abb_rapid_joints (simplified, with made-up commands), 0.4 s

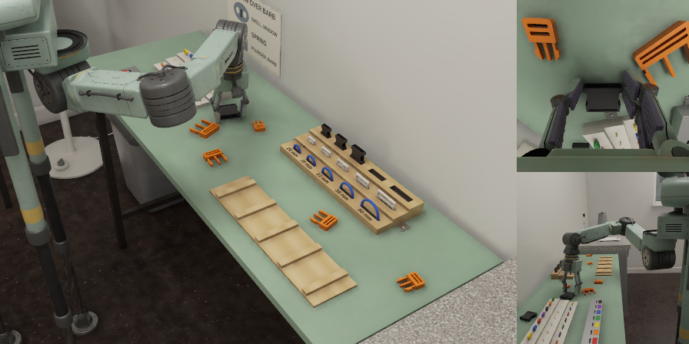R joints 60 105 -87 123 -72 75 153, 624 66 24, 0 17 -98, -100 1 0, 59. Torso joints 582. Base. Camera 335 -1340 901, 20 77 -60, 97 -25 0
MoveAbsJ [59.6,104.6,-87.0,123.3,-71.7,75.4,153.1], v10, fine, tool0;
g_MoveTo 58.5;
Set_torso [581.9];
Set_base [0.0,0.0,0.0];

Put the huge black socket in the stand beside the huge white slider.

MoveAbsJ [59.5,105.2,-86.2,123.0,-70.7,76.4,152.5], v10, fine, tool0;
g_MoveTo 50.2;
